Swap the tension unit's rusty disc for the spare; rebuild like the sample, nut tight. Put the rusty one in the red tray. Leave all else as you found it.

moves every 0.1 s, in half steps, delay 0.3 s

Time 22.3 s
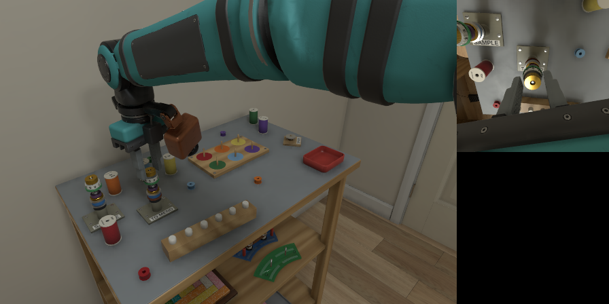C529 R454586383500600500557500582034

hold
hold
R502498500500496500500
R502498500500460500500
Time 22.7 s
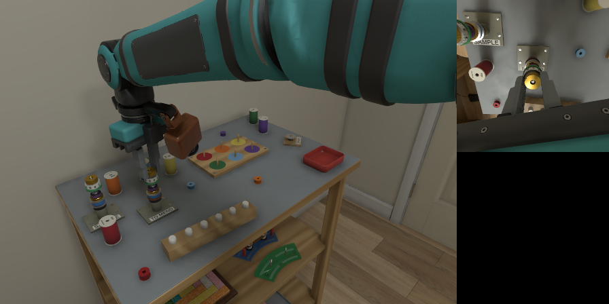C529 R454586383500600500557500582024

R502498500500414500490
R502498500500382500500
R502498500500374500500
R502496500500374500500
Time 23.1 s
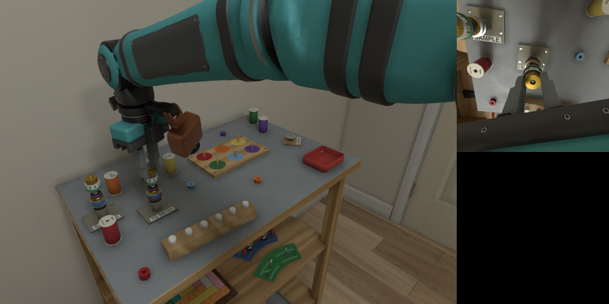C529 R454586383500600500544500590023

R502496500500374500500
R502496500500372500500
R502496500502372500500
R502496500502372500500
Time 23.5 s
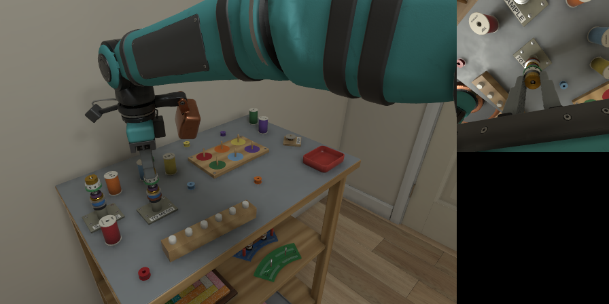C529 R454586383500600500465500594023

R502496500500374500500
R502496500500374500500
R500496500500374500500
R500496500500372500500
